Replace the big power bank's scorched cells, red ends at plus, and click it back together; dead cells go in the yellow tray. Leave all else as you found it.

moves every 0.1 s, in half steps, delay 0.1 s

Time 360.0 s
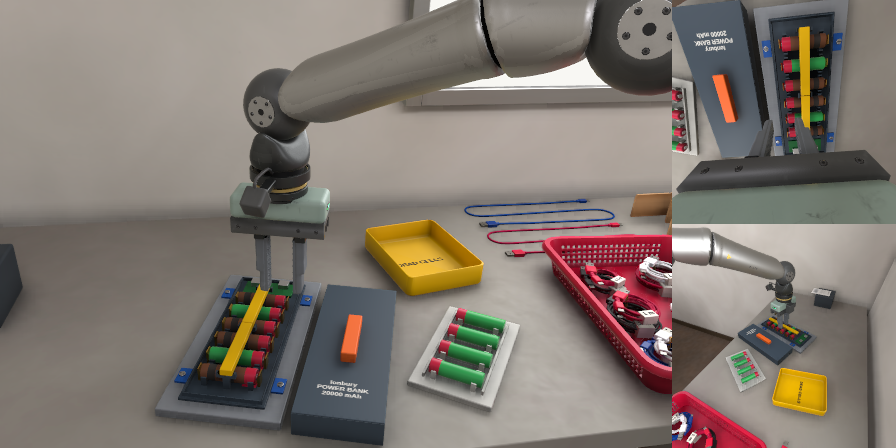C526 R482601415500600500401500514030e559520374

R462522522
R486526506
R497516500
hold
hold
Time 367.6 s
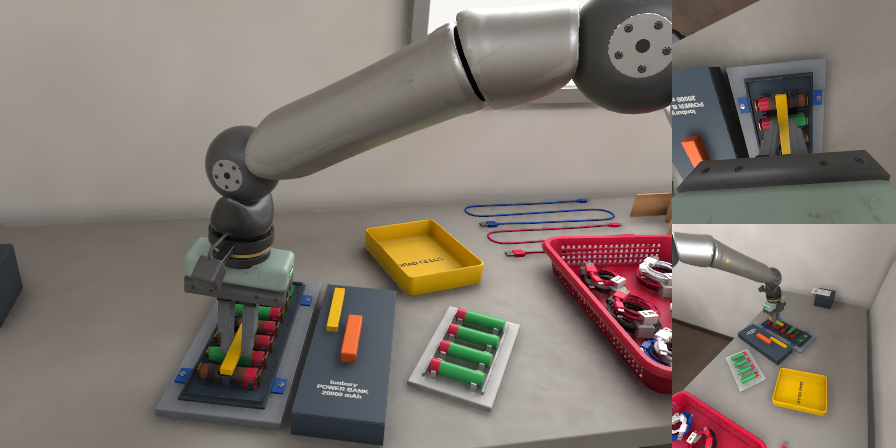C526 R474611395492600501401492514013e556516366

R500490500
R506474497
R531464491500500497500
R559470481500500494500
R577482474498500493500
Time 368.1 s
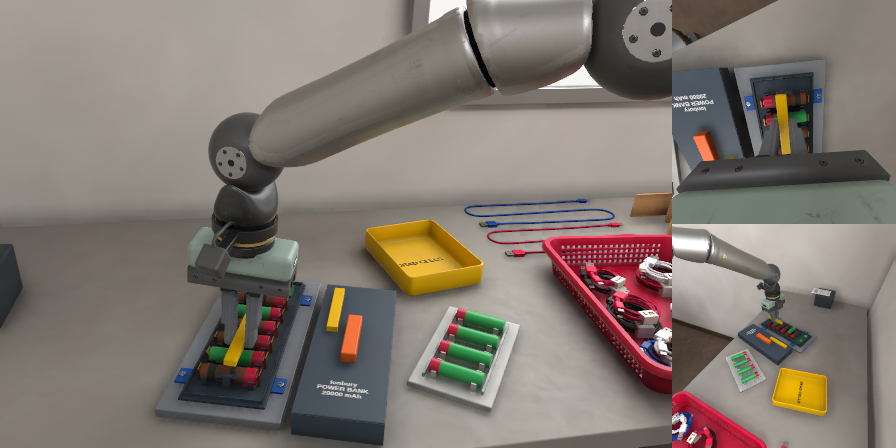C526 R478605393494600501401493514013e561508364

R584496472498502493500
R578512472498502493500
R566526477498500493500
R536532488
R511530497500500497500
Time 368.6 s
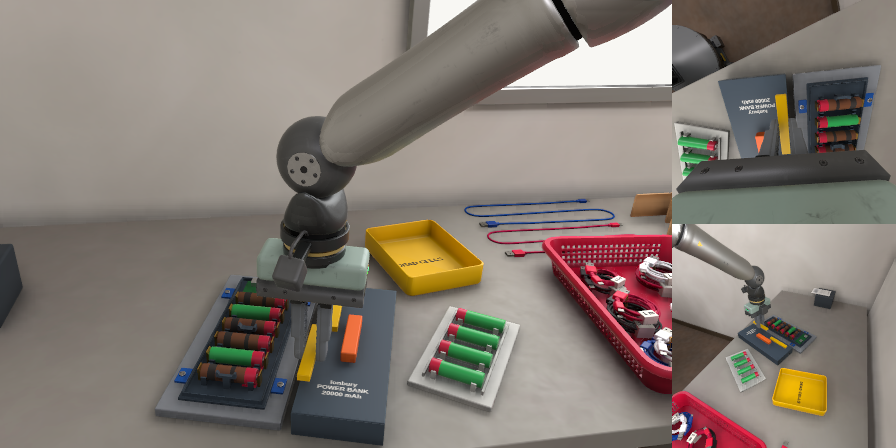C526 R498608387499600500401499515013e569499362

R500522500
R499510499500500500517
R500502500
R500502500
hold
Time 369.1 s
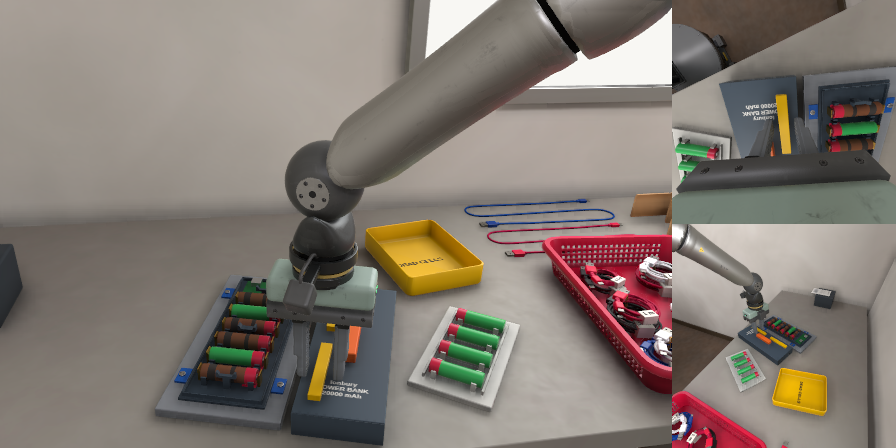C526 R498612386500600500401500515030e568500362

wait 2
R499482501500502500500
R495464506497508500500
R491460516497518500500
R484470526496528502491
R480480527494534503500
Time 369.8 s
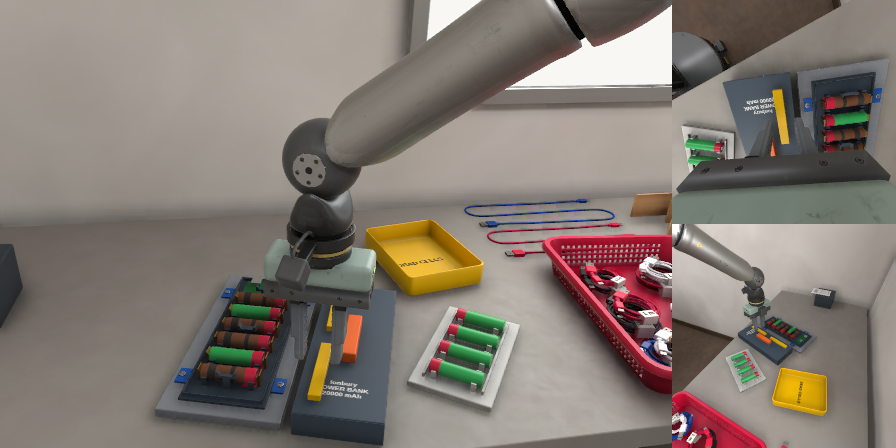C526 R497605389500600499403500524030e569499362

R478488532493536502500
R478494532493536502500
R478498532494536503500
R478498532496536504500
R480500530496536504500
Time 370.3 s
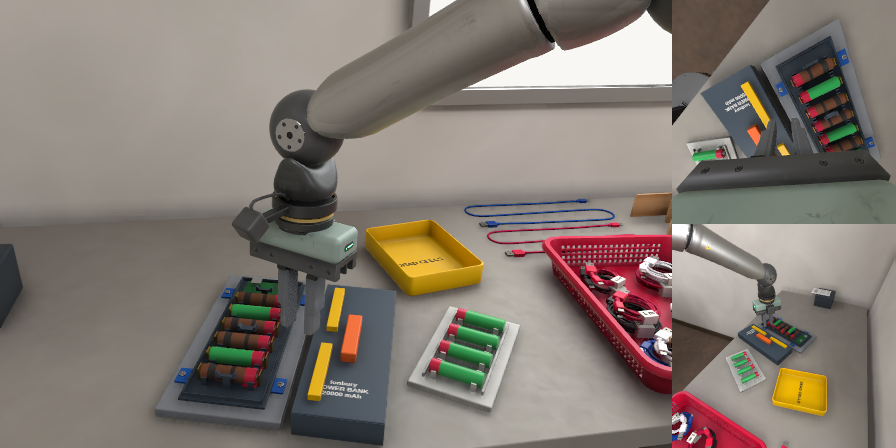C526 R491602397496600494417500556021e566504366

R478500532496536504500
R478500532496536504500
R478500532496536504500
R477498530496536504500
R477500533497536506500
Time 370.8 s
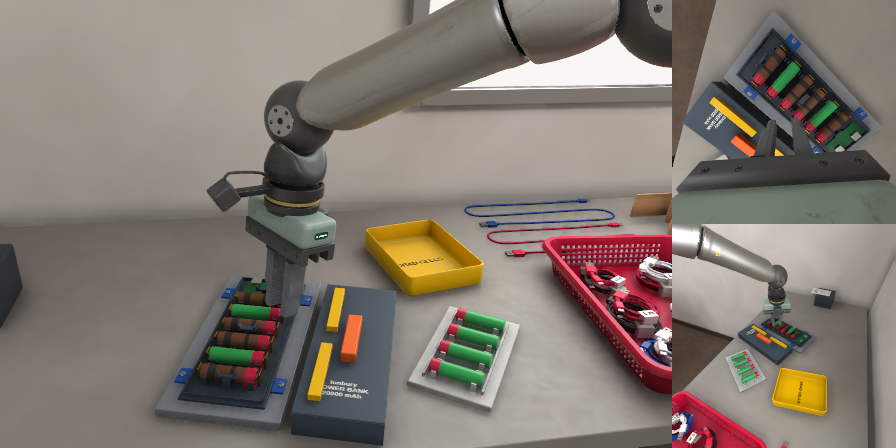C526 R485602406489599492441500581021e563510369

R477500533497536506500
R477500533497536506500
R477500533497536506500
R478502532499536507500
R478502535499536507500
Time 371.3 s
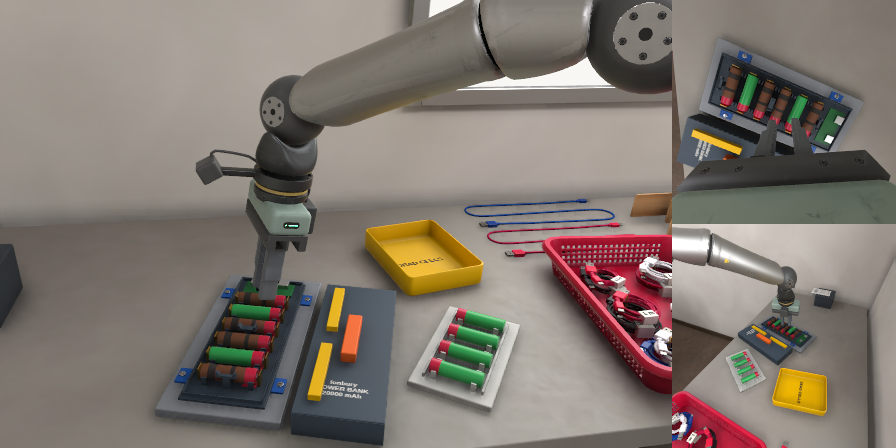C526 R478602415482598494473501596021e560515372

R478502535499536507500
R478504535500536506500
R480506530500534506500
R480512527500530506500
R486518520502520504500
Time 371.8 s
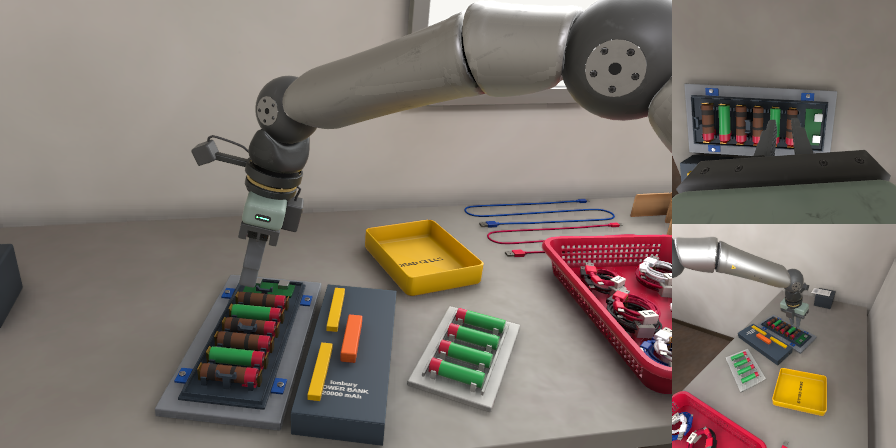C526 R473603424476597500503501600021e558520373

R493524510501510501500
R499516504
hold
hold
R500514500
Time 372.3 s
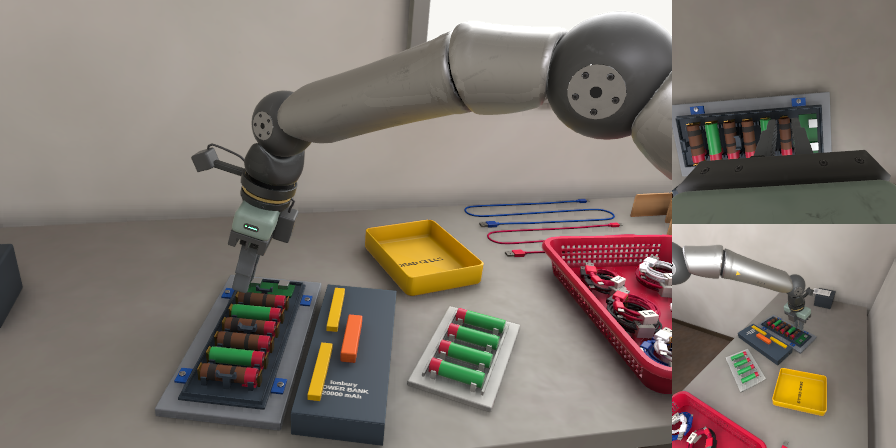C526 R471607427475597504513500599021e556524373

R500526500
R500528500
R500522500
R500514500
hold
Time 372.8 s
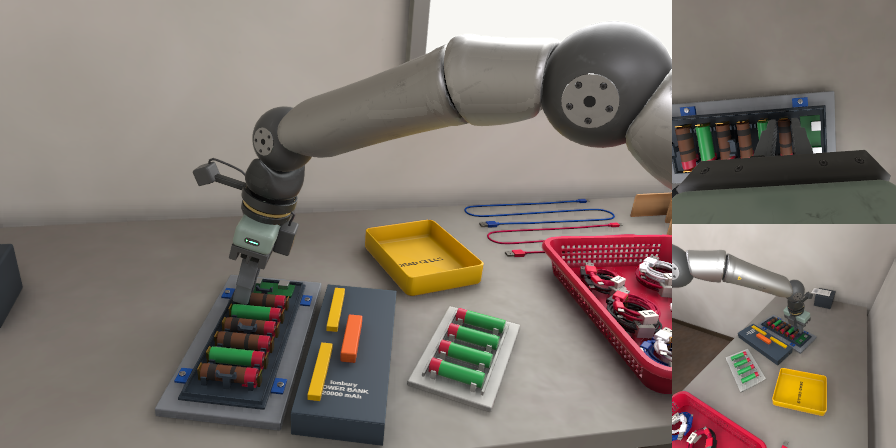C526 R471612427475597504513500599021e555526374

R500504500500500500479
hold
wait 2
R500500500
R500490500
R500480500
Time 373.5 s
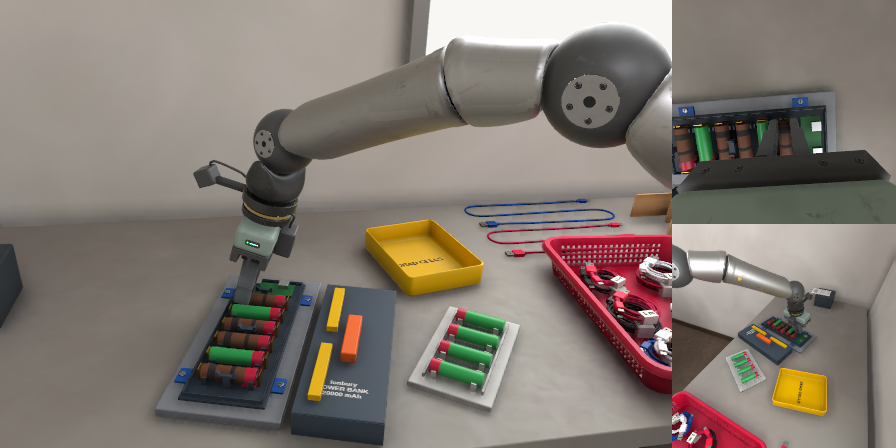C526 R471612427474597503513500599016e555526374

R500468500
R500470500
R500470500
R500474500
R500488500
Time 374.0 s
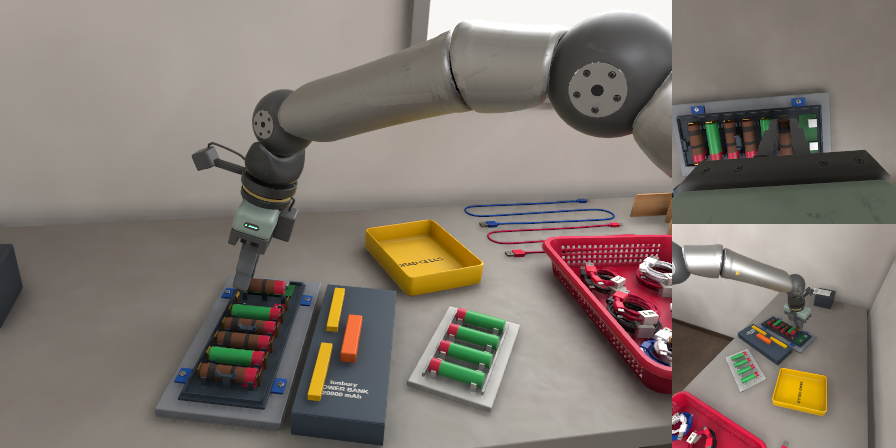C526 R471605427474597504513500599016e556523373

hold
hold
hold
R506486503500506500500
R514474505500514500500
